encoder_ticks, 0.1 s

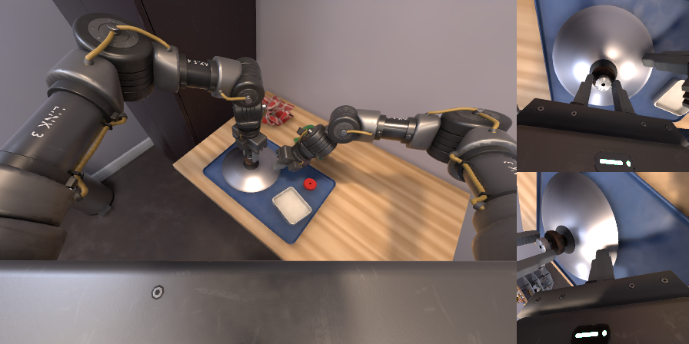R joints 72 31 -96 101 -45 -11 -37, 507 -67 30, 12 52 -85, 17 -85 -50, 0. L joints 95 0 -114 82 -66 7 130, 528 28 78, 1 0 -100, -68 -73 0, 35. Torso joints 808. Base. Head 0 58. Camera 117 0 629, 53 0 -85, 0 -100 0
2869,2399,952,3198,1537,1925,1625,0,3125,2050,748,2987,1293,2132,3529,35,808,0,0,2048,2049,2712

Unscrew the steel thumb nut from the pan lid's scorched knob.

2866,2396,948,3191,1536,1924,1622,0,3146,2042,706,2995,1336,2156,3241,35,807,0,0,2048,2049,2712
